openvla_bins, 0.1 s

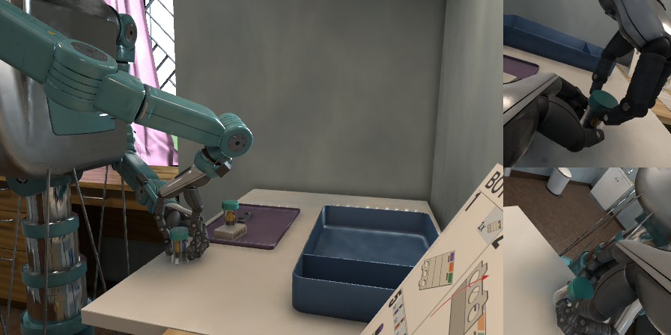R -147 127 786, -1 98 19, -99 -3 11, 29, tips 12 23 124, 24 67 125, 6 67 125. L -145 169 796, -4 61 -79, -100 -1 4, 25, tips 15 -26 124, 22 -66 126, 4 -67 125. Base. Camera 326, 0 -99 -17

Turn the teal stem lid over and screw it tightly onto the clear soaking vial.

129 128 128 128 103 123 38 128 128 128 128 128 128 128 128 128 128 128 128 128 128 128 28 128 128 128 128 128 128 128 128 128 128 128 128
